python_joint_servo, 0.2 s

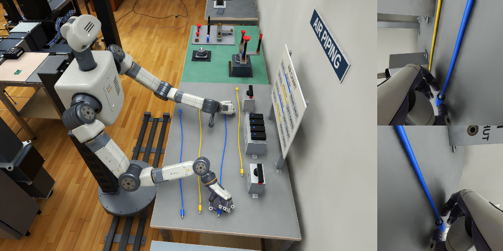R joints 31 19 -14 77 -21 -75 -3, 652 -422 852, -9 -70 -70, 100 -8 -5, 15, tips 17 26 106, 17 68 107, 6 44 74, -10 40 66, -21 39 60. L joints 42 6 -37 68 -24 -85 13, 680 220 852, -3 71 -70, -100 0 4, 15, tips 17 -26 106, 17 -68 107, 7 -43 74, -10 -40 66, -21 -39 59. Torso joints 709. Base. Camera 599 -877 1895, -9 68 -73, 99 10 -4
right.servo_j([0.544, 0.327, -0.243, 1.351, -0.372, -1.304, -0.054])
right.gripper.move(0.015)
right.move_thumb(0.017, 0.026, 0.106)
right.move_index(0.017, 0.068, 0.107)
right.move_middle(0.006, 0.044, 0.074)
right.move_ring(-0.010, 0.040, 0.066)
right.move_little(-0.021, 0.039, 0.060)
left.servo_j([0.727, 0.111, -0.648, 1.191, -0.413, -1.483, 0.221])
left.gripper.move(0.015)
left.move_thumb(0.017, -0.026, 0.106)
left.move_index(0.017, -0.068, 0.107)
left.move_middle(0.007, -0.043, 0.074)
left.move_ring(-0.010, -0.040, 0.066)
left.move_little(-0.021, -0.039, 0.059)
torso.move(0.709)
base.move(0.000, 0.000, 0.000)

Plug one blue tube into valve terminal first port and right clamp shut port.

right.servo_j([0.545, 0.326, -0.243, 1.345, -0.369, -1.303, -0.055])
right.gripper.move(0.009)
right.move_thumb(0.017, 0.031, 0.106)
right.move_index(0.017, 0.064, 0.108)
left.servo_j([0.727, 0.109, -0.649, 1.183, -0.411, -1.480, 0.220])
left.gripper.move(0.008)
left.move_thumb(0.017, -0.031, 0.106)
left.move_index(0.017, -0.063, 0.108)
left.move_ring(-0.010, -0.041, 0.066)
